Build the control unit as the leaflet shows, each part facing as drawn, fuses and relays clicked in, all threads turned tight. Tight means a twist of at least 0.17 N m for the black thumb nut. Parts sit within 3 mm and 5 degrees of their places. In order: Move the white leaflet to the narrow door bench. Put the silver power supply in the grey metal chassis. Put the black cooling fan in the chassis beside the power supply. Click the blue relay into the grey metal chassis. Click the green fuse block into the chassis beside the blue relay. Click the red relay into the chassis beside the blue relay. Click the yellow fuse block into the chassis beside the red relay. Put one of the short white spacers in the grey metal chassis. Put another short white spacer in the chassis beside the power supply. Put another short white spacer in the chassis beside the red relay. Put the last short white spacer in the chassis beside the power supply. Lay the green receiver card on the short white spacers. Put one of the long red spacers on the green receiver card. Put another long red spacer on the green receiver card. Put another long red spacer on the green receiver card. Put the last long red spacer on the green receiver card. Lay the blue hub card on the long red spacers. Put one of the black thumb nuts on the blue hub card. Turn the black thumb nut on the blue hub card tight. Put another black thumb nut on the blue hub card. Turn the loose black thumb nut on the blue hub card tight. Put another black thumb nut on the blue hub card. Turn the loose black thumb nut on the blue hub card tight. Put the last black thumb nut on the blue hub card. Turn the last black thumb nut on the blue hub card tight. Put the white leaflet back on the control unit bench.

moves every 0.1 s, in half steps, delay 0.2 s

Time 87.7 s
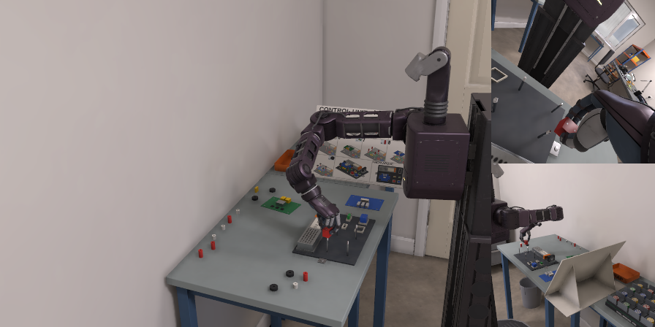C524 R555718617499600500584501446018t513522605i520553605m506552606r492534549l482533544e558658683

R591504593501490498500e554496591
R589512591501490498500e558500584
R583526585501490498500r499501499l500501500e559508574
R568540568502492499500
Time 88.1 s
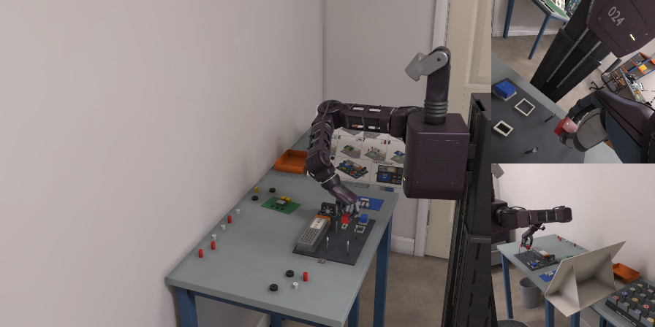C524 R572718636499600499588500452018t513522605i520553605m506552606r492535548l482534543e567655703

R547552546502494499500
R527554524501496498500
R510548509
R501530502
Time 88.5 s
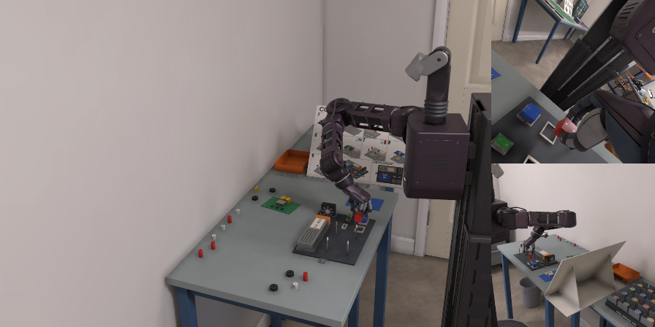C524 R584726649500600500590500457018t513522605i520553605m506552606r491535547l482535543e577658715

hold
R502502499
hold
R501500498
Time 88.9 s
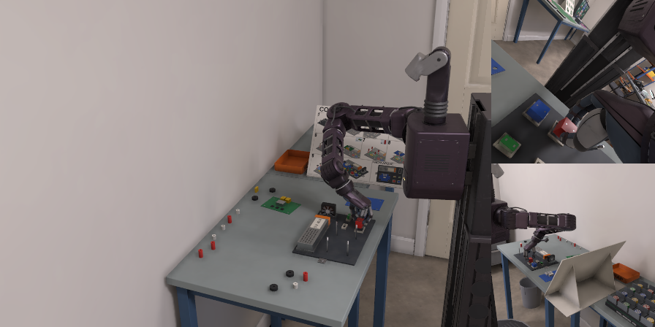C524 R585732650500600499590500457018t513522605i520553605m506552606r491535547l482535543e578663715

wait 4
R501502496500498500500
R501504496500496500500
R503508497499492502500
R503512497499490502500
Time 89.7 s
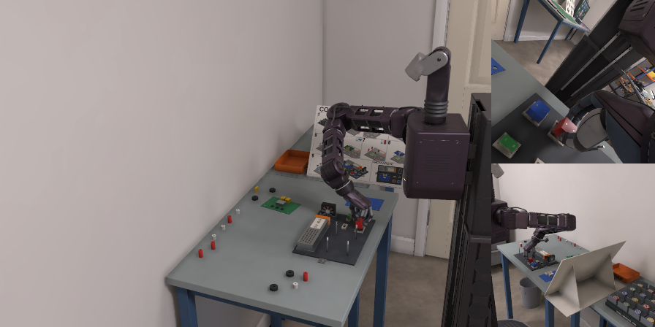C524 R585732649500600499591500458018t513522605i520553605m506552606r491535547l482535543e578663715

R503512497
R501510496
R501508498
R501508498
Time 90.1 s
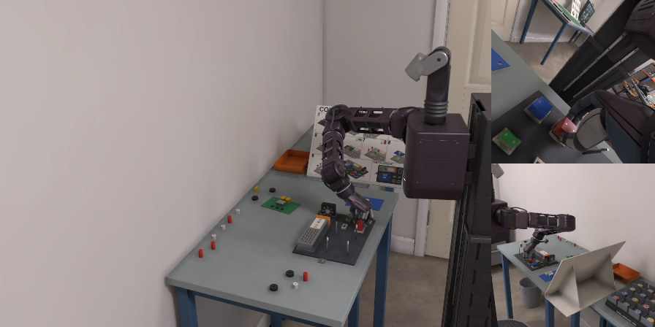C524 R585734649500600499593500462018t513522605i520553605m506552605r491535547l482535543e577664714

hold
hold
hold
R501496498
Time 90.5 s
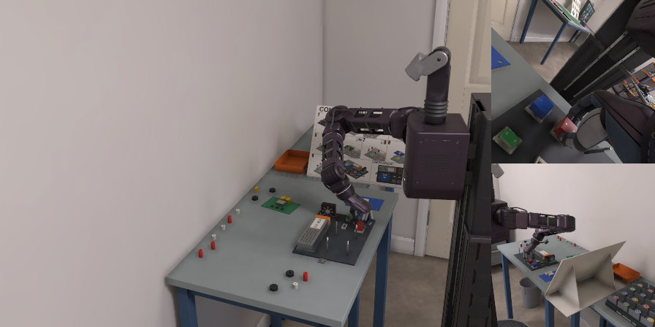C524 R585735649500600499593500462018t513521605i520552605m506551605r491535547l482535543e577665714

R501492498
R501488498
R501486498
hold
hold
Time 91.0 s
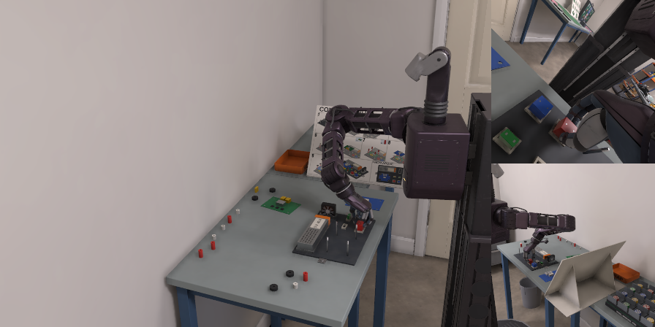C524 R585734649499600499593500462018t513521605i520552605m506551605r491535547l482535543e577664714

hold
hold
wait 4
R503500497511498505500
R504502495520498510500e472480474
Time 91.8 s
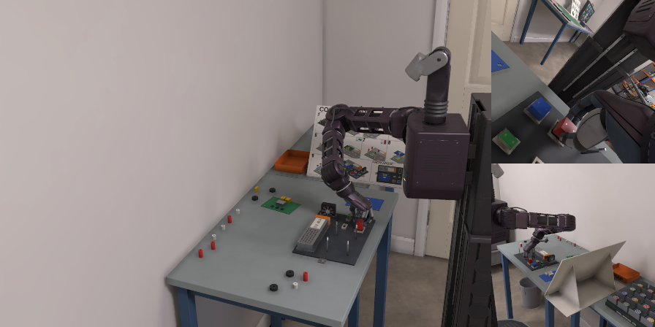C524 R585733649499600499593500462018t513521605i520552605m506551605r491535547l482535543e577664714

R502506494518498509500
R502508494511498505500
R503508497
R504504495502500501500
